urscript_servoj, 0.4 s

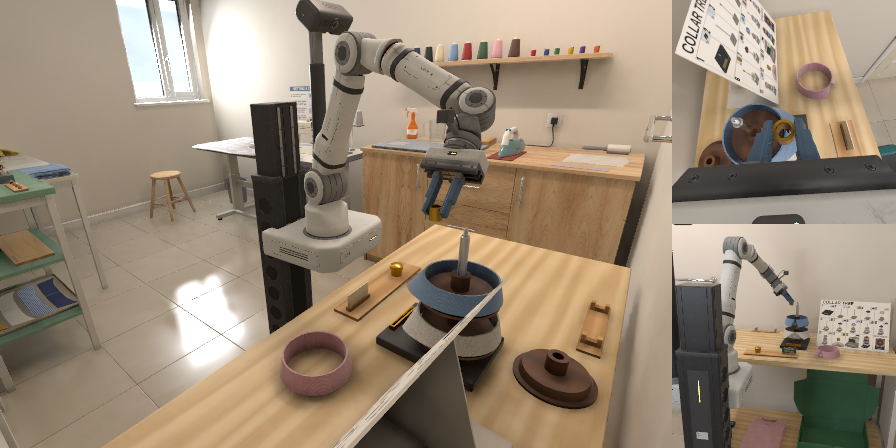R joints 14 17 99 -47 65 103, 536 -271 274, -4 -67 -74, -100 9 -3, 25. Torso joints 404. Base. Camera 774 -897 500, -56 74 -36, 80 59 -3
servoj([0.2438, 0.2928, 1.7281, -0.8242, 1.1277, 1.8051])
rq_move(197)
set_torso([0.404])
set_base([0.000, 0.000, 0.0000])

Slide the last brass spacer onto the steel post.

servoj([0.2625, 0.3854, 1.5063, -0.8356, 1.1359, 1.5957])
rq_move(254)
set_base([0.000, 0.000, 0.0002])
